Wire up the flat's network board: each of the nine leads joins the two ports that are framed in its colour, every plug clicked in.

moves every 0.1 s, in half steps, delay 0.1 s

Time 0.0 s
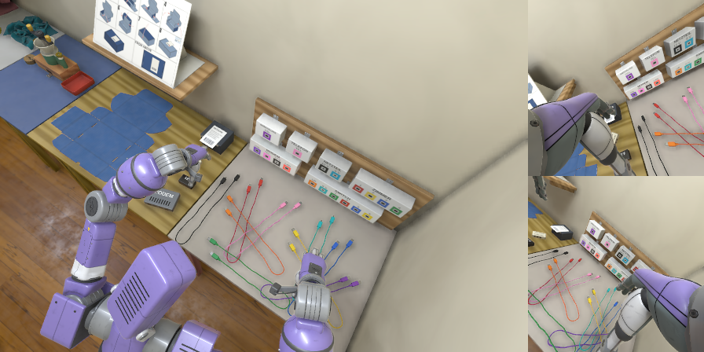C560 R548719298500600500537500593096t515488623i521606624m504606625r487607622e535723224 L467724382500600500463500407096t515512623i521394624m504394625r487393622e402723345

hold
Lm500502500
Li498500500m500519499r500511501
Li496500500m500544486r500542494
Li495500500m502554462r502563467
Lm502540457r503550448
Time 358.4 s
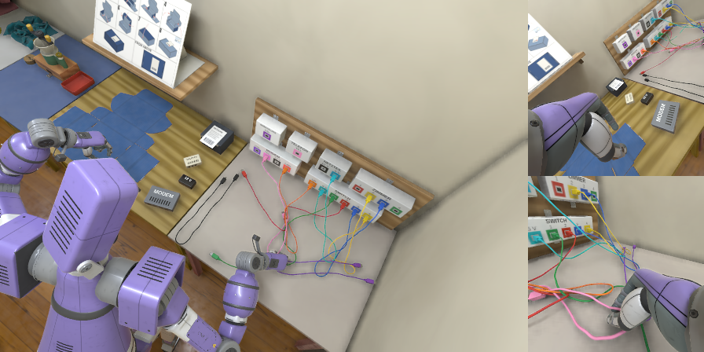C560 R545809339513587548597500474011t515528625i516565626m506543570r490541563e494780250 L375748405501600500422501437015t515475624i515432625m506457575r490460567e303746366

Ri499505500m500500502
Rt500499500m500500503
Ri500499500
hold
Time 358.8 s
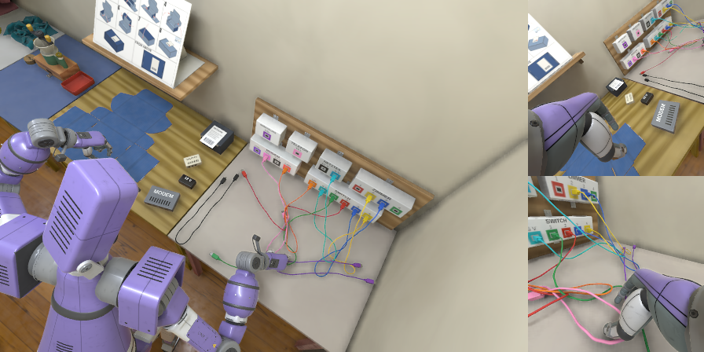C560 R545809339513587548597500474025t515519625i515575626m506543573r490540566e494780250 L375748406501600500422501437015t515475624i515432625m506457575r490460567e303746366

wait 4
R500498500
R500486503
R502472506
R504458515e524486512
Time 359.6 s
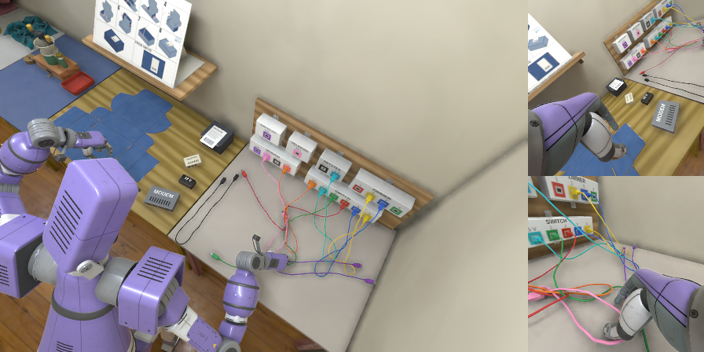C560 R545808339513587548597500474024t515519625i515574626m506543574r490540566e494780250 L375748406501600500422501437015t515475624i515432625m506457575r490460567e303746366

R506450518e530482517
R504466512
R501486504
hold
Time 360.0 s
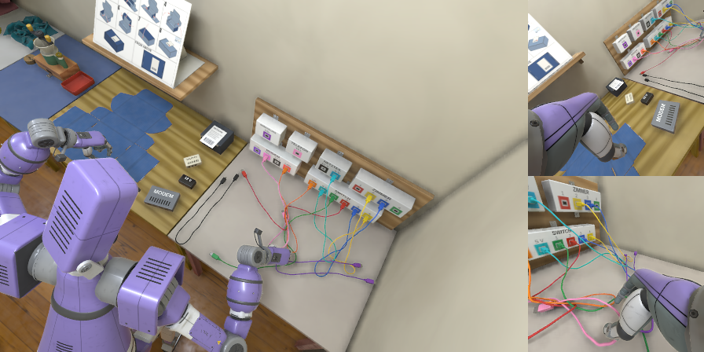C560 R546800342513587548597500474024t515519625i515574626m506543574r490540566e499777253 L375748406501600500422500437015t515475624i515432625m506457575r490460567e303746366

hold
hold
R501490512500492500500t500505500i500495500
R501480524500486500500
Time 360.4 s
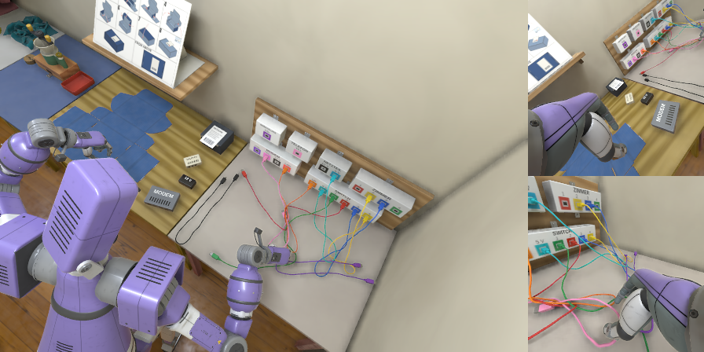C560 R545799342512587548597501476023t515520625i515573626m506543574r490540566e499777253 L375748406501600500422501437015t515475624i515432625m506457575r490460567e303746366

R501474542500476500500t500505500i500495500
R501476554500470500500t500501500
R500480567500466500500t500506499i501493499m500500499r500500499
R501484574500464500500t500501500i500498500m500500501r500500501e542468536
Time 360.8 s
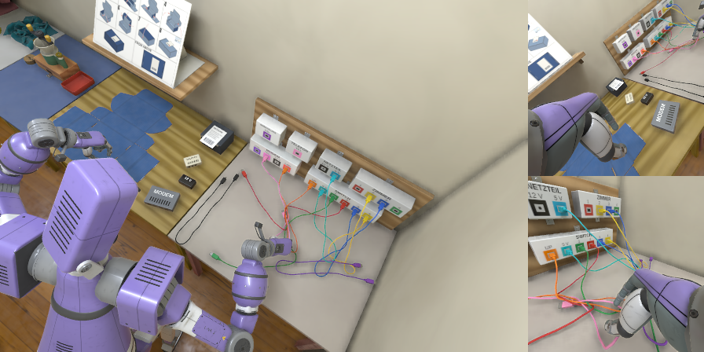C560 R545794353502587549600500495015t515525624i515567625m506543574r490540566e506773258 L375748405501600500422501437015t515475624i515432625m506457575r490460567e303746366

R500492580500464500500t500505499i500495499m500500499r500500499e543466540
R502500583500464500500t499500500i499502500m500500501r500500501
R502506583500464500500
R503510580500466500500
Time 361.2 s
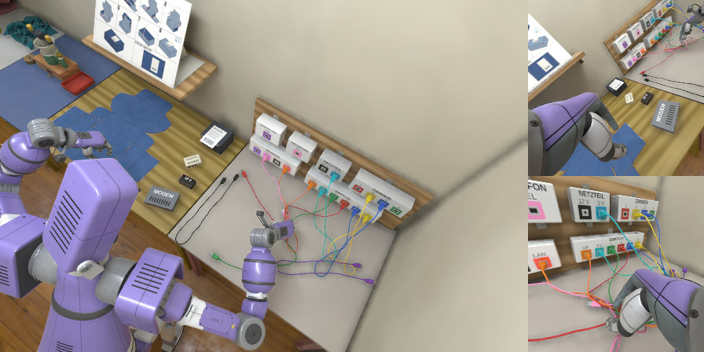C560 R545794370489587548598501521012t515528624i515566625m506543574r490540566e514767268 L375748406501600500422501437015t515475624i515432625m506457575r490460567e303747366

R503516570500470500500
R502520563502474499500
R502524549502484499500
R500524537
